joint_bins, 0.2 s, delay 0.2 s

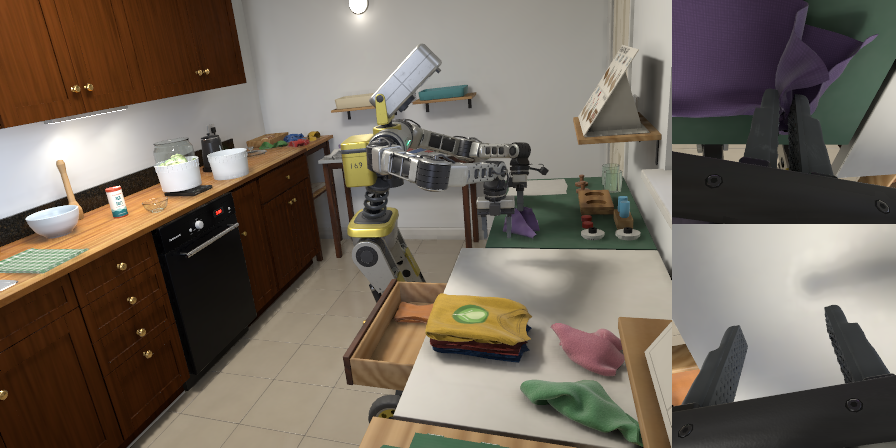R joints 86 55 -100 114 82 -78 -25, 398 -225 897, 1 0 -100, 99 -10 1, 60. L joints 64 25 -68 83 77 -84 46, 489 62 888, -3 -29 -96, -9 -95 29, 9. Torso joints 427. Base. Camera 364 -1817 1501, -28 91 -31, 96 25 -14

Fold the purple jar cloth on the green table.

128 128 128 128 128 128 128 139 118 137 137 123 140 138 108 11 128 128 128 128
